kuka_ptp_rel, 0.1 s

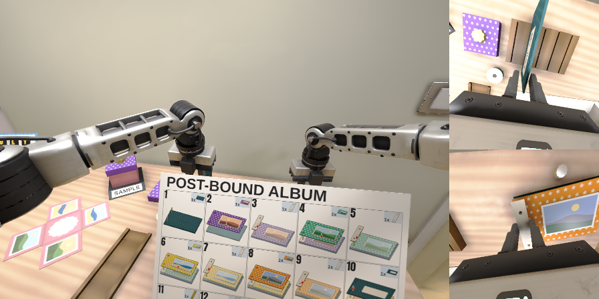R joints 98 39 -119 67 -74 71 31, 550 -302 854, 0 0 -100, -12 -99 0, 23. L joints 87 12 -84 68 -102 87 38, 560 32 930, 17 -2 -98, -30 -95 -3, 22. Torso joints 376. Base. Camera 130 -9 1275, 87 -8 -49, -9 -100 0

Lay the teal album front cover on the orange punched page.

R: PTP_REL {A1 -0.54, A2 -0.14, A3 -0.01, A4 -0.30, A5 -0.10, A6 -0.42, A7 -0.11}
R: GRIP(19.0)
L: PTP_REL {A1 0.00, A2 -0.06, A3 -0.01, A4 -0.11, A5 0.03, A6 0.02, A7 -0.05}
L: GRIP(0.0)
